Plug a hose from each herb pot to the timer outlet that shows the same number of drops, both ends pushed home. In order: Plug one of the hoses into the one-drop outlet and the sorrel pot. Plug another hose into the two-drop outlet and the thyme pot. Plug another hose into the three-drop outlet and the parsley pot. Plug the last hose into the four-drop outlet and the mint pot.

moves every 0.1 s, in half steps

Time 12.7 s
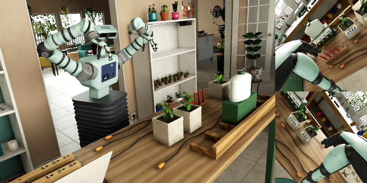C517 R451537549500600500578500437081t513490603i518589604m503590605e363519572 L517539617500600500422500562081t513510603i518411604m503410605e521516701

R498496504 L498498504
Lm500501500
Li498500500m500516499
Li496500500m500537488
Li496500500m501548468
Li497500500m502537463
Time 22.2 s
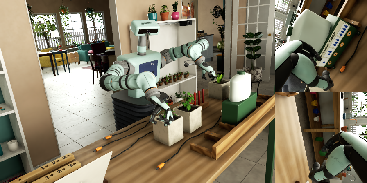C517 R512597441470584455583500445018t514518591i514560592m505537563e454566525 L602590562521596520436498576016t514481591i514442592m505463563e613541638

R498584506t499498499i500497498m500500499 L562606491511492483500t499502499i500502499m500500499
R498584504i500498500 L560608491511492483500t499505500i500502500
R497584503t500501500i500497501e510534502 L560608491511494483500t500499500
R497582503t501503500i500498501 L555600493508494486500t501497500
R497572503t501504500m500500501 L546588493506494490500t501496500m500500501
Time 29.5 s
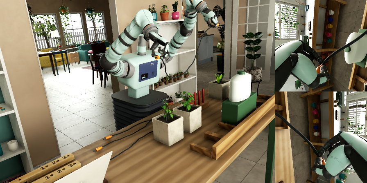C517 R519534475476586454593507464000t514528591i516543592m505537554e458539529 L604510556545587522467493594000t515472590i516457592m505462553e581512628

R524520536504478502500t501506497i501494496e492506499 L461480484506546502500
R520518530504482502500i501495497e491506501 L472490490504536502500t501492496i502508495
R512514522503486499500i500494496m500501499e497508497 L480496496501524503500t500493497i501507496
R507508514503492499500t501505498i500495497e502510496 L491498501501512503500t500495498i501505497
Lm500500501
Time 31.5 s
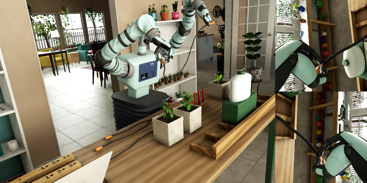C517 R524540481482587453597509478000t515528591i517543592m505537554e452533532 L597508552548587511496489599000t514472590i516457592m505462553e578511627

Re494468515
Re495466517
Re497466518
hold
Re503490503
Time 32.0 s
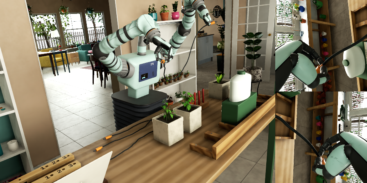C517 R524539481482587453597509478000t515528591i517543592m505537554e449525536 L597508552548587511496489599000t514472590i516457592m505462553e578511627

hold
hold
hold
hold
L500498506
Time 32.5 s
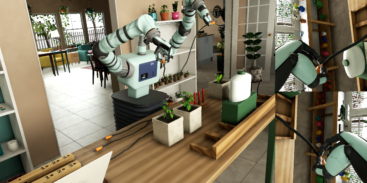C517 R524540481482587454597509478000t515528591i517543592m505537554e449524537 L597508552548587511496489599000t514472590i516457592m506462553e579511627

hold
hold
B500505501
B500514503
B500525505
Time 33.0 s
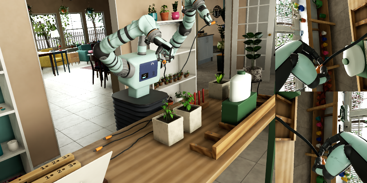C517 R527540483483587454597508479000t515528591i517543592m505537554e452524538 L599508554548587512495489599000t514472590i516457592m505462553e581511629

B500536507
B499546509
B499553511
B499558512
B499562512
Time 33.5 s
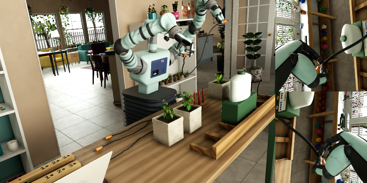C517 R556539505484587453598509483000t515528591i517543592m505537554e475524554 L625508579547587514491489599000t514472590i516457592m505462553e601511650

B499565513
B500565514
B500563513
B499560512
B499555511
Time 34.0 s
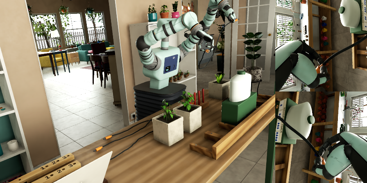C517 R589540532486587452599509488000t515528591i517543592m505537554e506524577 L655508609546587516487489599000t514472590i516457592m506462553e627511679

B499548510
B499539508
R494498498500500500500 B500529506
R493500495 B500519504
hold
